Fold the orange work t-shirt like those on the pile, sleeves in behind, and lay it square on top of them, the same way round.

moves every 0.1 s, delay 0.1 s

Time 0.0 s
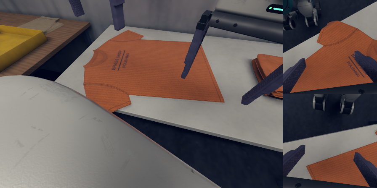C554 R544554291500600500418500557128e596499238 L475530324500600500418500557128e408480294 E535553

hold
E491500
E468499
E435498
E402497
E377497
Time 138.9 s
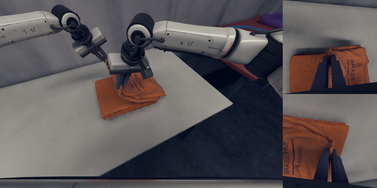C553 R478595331464592515413472459007e574537299 L456595380519588544584462539008e399530290 E500552

R520500503499505500500 L528499506500504500500 B500500524
R519500502500504500500 L528500505500504500500 B500500523
R519500502500504500500 L527500506500505500500 B500500522
R519500503500505500500 L527500505500504500500 B500500522
R519500502500504500500 L526499505501504500500 B500500521
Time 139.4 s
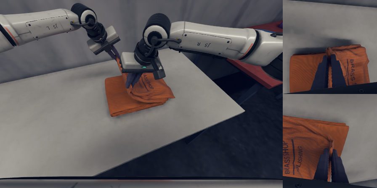C553 R488595332465592517410472467007e583537298 L470595383523588541587463532008e410530295 E500552

R518500501500504500500 L525499504501504500500 B500500520
R517500501500504500500 L525500503500504500500 B500500519
R517500500500504500500 L524500502500504500500 B500500519
R516500500500504500500 L523500502500504500500 B500500518
R515499500500503500500 L522500502500503500500 B500500516
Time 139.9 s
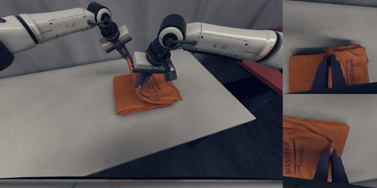C553 R498595333467592521407472475007e592537294 L485595385526588540590463524008e421531299 E500552

R515500500499503500500 L521500502500503500500 B500500515
R514500500499503501500 L520500502501503500500 B500500514
R512500500500503500500 L518500501501503500500 B500500513
R511500500500503500500 L516500500500503500500 B500500511
R511500499500502500500 L515499500500503500500 B500500510
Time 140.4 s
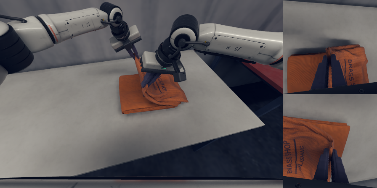C553 R506595333468592522406472481007e598537292 L496595385528588538591463519008e430532301 E500552

R510500499500502500500 L514500500500502500500 B500500509
R508500499500502500500 L513500500500502500500 B500500507
R507500499500502500500 L510500500 B500500506
R507500500 L509500500500501500500 B500500504
R505500500500501500500 L507499501500501500500 B500500503
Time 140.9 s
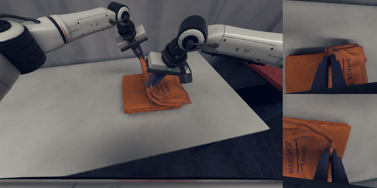C553 R510595332469592524405472484007e601537290 L503595385530588537592463515008e436533302 E500552

R504500499 L506499500
R503500499 L504500500
R502499499 L503500500500501500500
R502499500500501501500 L503500500
R501500500
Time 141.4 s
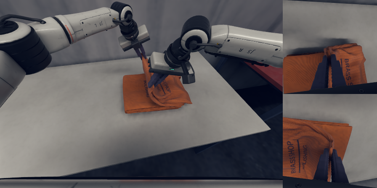C553 R512595332469592524405472485007e603537289 L505595385530588536592463513008e439533302 E500552

R500500500500500500500
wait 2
L500500500
hold
R499501500 L499500500
R497502499500500499500 L497502499
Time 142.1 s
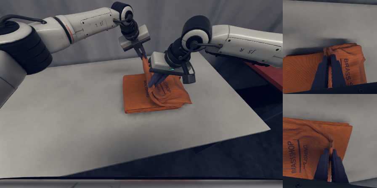C553 R513595332469592524405472486007e603537289 L506595385530588536592463513008e439533302 E500552

R494504499501500498500 L494504499
R492505499501500497500 L492506499500500499500
R491506499501500496500 L491507499
R490507499501500496500 L491507498
R490507498502500496500 L490508498501500499500
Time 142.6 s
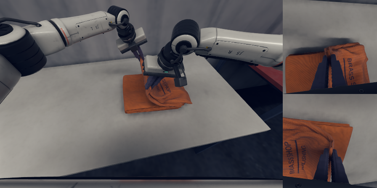C553 R509597332474593525404477486007e599537291 L502597385531588536592462513008e435534301 E500552

R490508498502500495500 L490508499
R489509498501500495500 L489509499
R488509498501501495500 L489509498500500499500
R488510498502500494500 L488510498
R488510498502500494500 L489510498501500499500
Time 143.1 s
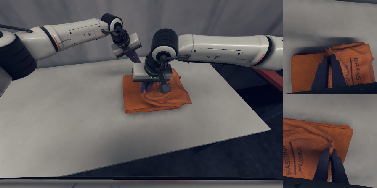C553 R503602331484595528402487486007e589536296 L496602384533587537591460513008e428537301 E500552

R489510498502500494500 L489511498501500499500
R489510498502500494500 L489511498500500499500
R490511498502500493500 L490511499500500499500
R490511498501500493500 L490511499500500498500
R491511498501500494500 L491512499
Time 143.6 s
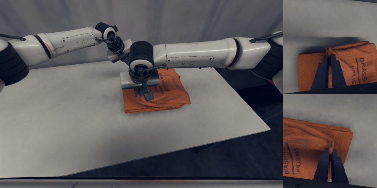C553 R497608330495595531401500486007e576537300 L491608383534586538590459512008e422540299 E500552

R491511498502500494500 L491511499501499499500
R492511498502500493500 L492511498
R492511498501500493500 L492510499500500499500
R492510499501500494500 L492510500500500499500
R493510499501500494500 L493510499500500499500
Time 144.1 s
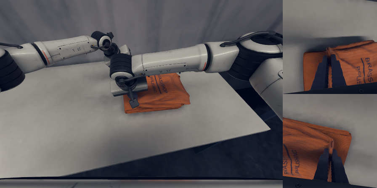C553 R492614329507594533402513486007e562538301 L486614383536585539589456512008e417543298 E500552

R494509498501500494500 L494510499500500499500
R495509498502500495500 L494509499
R495508499502500495500 L495509500500500499500
R495507499501499495500 L496508500
R496507499501500495500 L496507500501500499500
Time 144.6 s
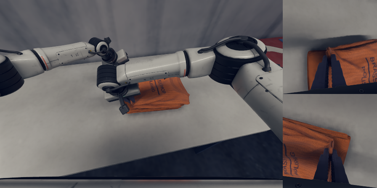C553 R489619329517592535404523487007e552540300 L483619382538584539588455512008e415547297 E500552

R497507499501500496500 L497506499
R497506499500500497500 L497506499
R498506499500500497500 L497506500500500499500
R499505500501500497500 L498505500
hold
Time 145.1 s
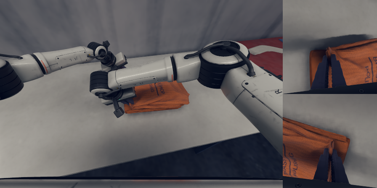C553 R488623328524590536406530487007e545542299 L481623382539583539588453512008e413549296 E500552

hold
hold
R498501499 L498501500
R496502499 L496502500
R495503499 L494503499
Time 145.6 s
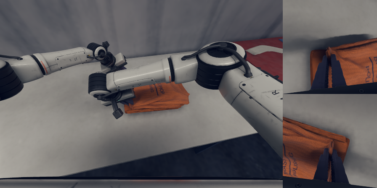C553 R487623328524590537406531487008e543542299 L481623382539583539588453512008e413549295 E500552

R495503499 L494503499
R496502499 L496502500
R497502499499500500510 L497502500500500500508
R498502499499500501508 L497502500500499501500
R497501499500500502515 L497502500499499501515
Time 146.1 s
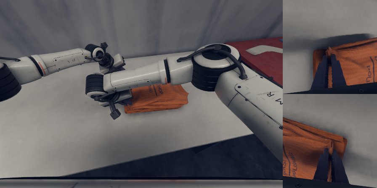C553 R486624328525590536406531487008e541543298 L479624382539583540588453512008e411550295 E500552

R496501499 L497501500499500502500
R496501500500500502514 L497500499500500502507
R496500500499500502500 L497500499500500502500
R496500500499500502508 L496500499500500502508
R495500500500500502500 L496500500500500502500
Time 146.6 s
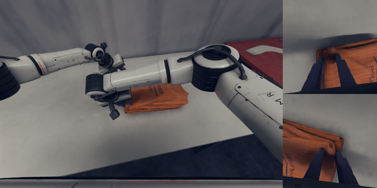C553 R484624328522591536405528487037e541543298 L477625381536585539589456512038e411549295 E500552

R495500499500500502500 L495501500499500502500
R494500499499500503500 L494501499499500502500
R492501499499500503500 L492500498500500502500
R491501499500500502500 L490500498
R489500498 L490500498
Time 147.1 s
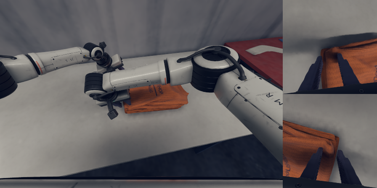C553 R480625327518592535404524487038e541544298 L473625381533586539591459513038e410548295 E500552

R489499498 L490500498
R490499498500500501500 L490499498
R491497498500500502500 L491497498
R491495499499500503500 L491494499
R491490499499500504500 L491490499
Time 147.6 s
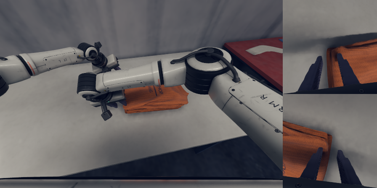C553 R475624326516592535403522487038e537544297 L468624380533586539591459513038e406548293 E500552

R492486499499500506500 L492486499
R494483499499500508500 L494483499
R495480499498500509500 L496481499
R497479500498500510500 L497479499
R498479500498500509500 L497479500
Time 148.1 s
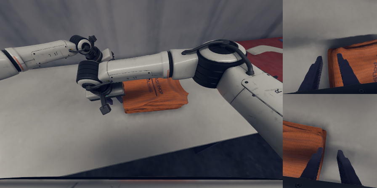C553 R471615325503595532401508486038e542541298 L465615379533586539591459513038e402544291 E500552

R499487500499500506500 L499487500
L500495500
hold
R500500500
R500500500
hold
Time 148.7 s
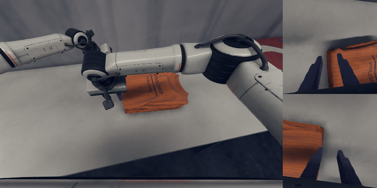C553 R471610325496595531401500486038e548539300 L464610379533586539590459513038e401541291 E500552

hold
L500501501
hold
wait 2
R503497498499500500500 L498498498499499500500
R507493495499500500506 L495497497498497500505
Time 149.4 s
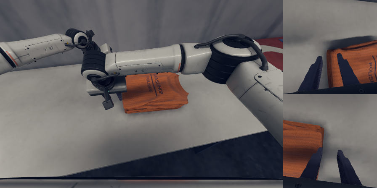C553 R471610325496595531401501486038e548539300 L464611379533586539590459513038e401542291 E500552

R510491494499500501500 L493495496498495500500
R511490493498500501510 L492495495497495500500
R513489493 L491494495497494499500
R514488493498500500515 L491494494497493499508
R517488493498500500500 L489494492497493499500
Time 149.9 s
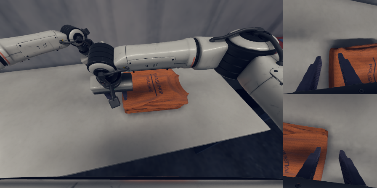C553 R477605322495596529401499486053e554536301 L460608377530588538588459524051e399539289 E500552

R519487494497500501505 L489494491496493499505e491491495
R521487494497500501500 L488493491496492499500
R524487493497500501506 L488493489496492499506
R526487493497500501500e527499498 L486493488496491499500
R528487494497500500506 L486492487495491499505
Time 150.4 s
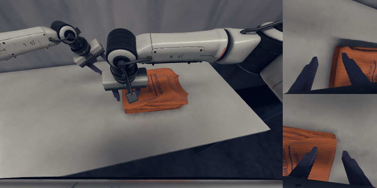C553 R488598318493597525401496486064e566533301 L454605372526590536583460539062e394536286 E500552

R530489495497500500500 L486493486495491499500
R532489495497500501500 L485493485495490498504
R534490495497500501500 L485494484495489498500
R536491496497500500506 L485494483495488498500
R538492498497500500500 L484494482494487498500
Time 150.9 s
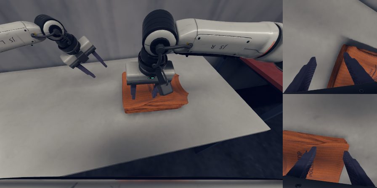C553 R505592315491598520401494486076e584532297 L445600364523592533572462558071e388533281 E500552

R540492499497500500500 L484494481494487498506
R542492500 L485495480494486498500
R543492502498500500505 L485495479494486497500
R544493503497500500500 L485495479494487497500
R544494504497500500500 L485495479494487498506
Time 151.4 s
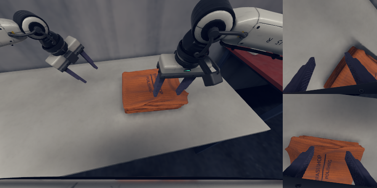C553 R528587316490598516401492486081e605532288 L437597353519594528552466578077e381531273 E500552

R544494505497500500500 L485495478494487498500e489494484
R544495506498500500504 L486496478494488498500
R543496506498500500500 L487496478495489498500
R542497506498500500500 L487497479495489498504
R539496507498500500500 L488497481495490498500
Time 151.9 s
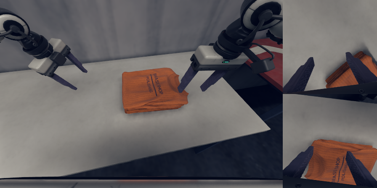C553 R549585318489599512401490486085e621533273 L430595342517596524533472590083e375529265 E500552

R537497506 L489497482496491498500
R535498506499500499500 L490498482496492498500
R532499506499500500505 L491498484496492499500
R528499506499500500500 L492498486497493499500
R524500505 L493498488498494499500
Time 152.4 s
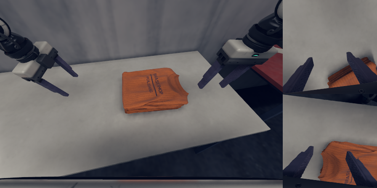C553 R571583322488599509402489486085e628535263 L423594332516597519515478596087e371530257 E500552

R514500503499500499500 L496499493
R505500501
Re500497500 L500501500499500500500
hold
L500500500
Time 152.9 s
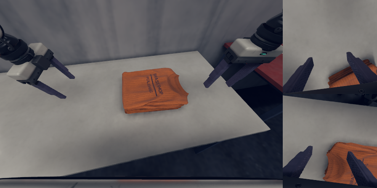C553 R576584322489599507402490486090e629535260 L422593329517597519511479597087e369531254 E500552

hold
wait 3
L499499500
hold
hold
hold
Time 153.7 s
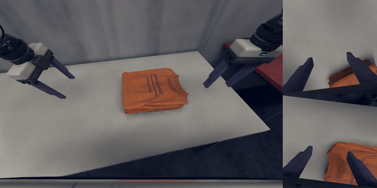C553 R576584322489599508401490486090e629535261 L422594329517597518511480597087e369531254 E500552

hold
hold
hold
hold
hold
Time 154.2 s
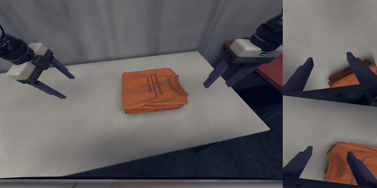C553 R576584322489599508401490486090e629535261 L422594329516597518511480597087e369531254 E500552

hold
hold
hold
hold
hold
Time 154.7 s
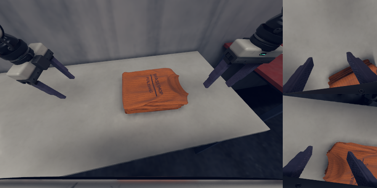C553 R576584322489599508401490486090e629535261 L422594329516597518511480597087e369531254 E500552

done
